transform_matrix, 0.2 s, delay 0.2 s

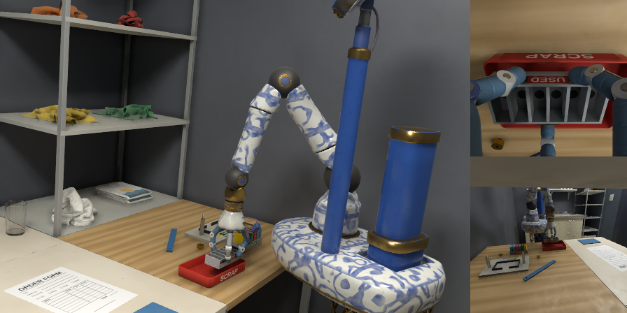R 259 248 75, 0 0 -100, 20 98 0, 67, tips 0 -36 146, 29 15 145, -49 27 146. Base. Camera -920 1199 687, 77 -61 -19, -60 -79 10
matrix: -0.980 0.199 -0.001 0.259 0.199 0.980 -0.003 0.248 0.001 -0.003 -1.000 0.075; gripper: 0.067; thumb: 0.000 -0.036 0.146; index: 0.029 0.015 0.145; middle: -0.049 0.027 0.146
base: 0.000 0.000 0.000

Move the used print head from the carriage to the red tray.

matrix: -0.978 0.209 -0.001 0.289 0.209 0.978 -0.003 0.261 0.001 -0.003 -1.000 0.048; gripper: 0.052; thumb: 0.000 -0.029 0.144; index: 0.020 0.012 0.142; middle: -0.029 0.017 0.144
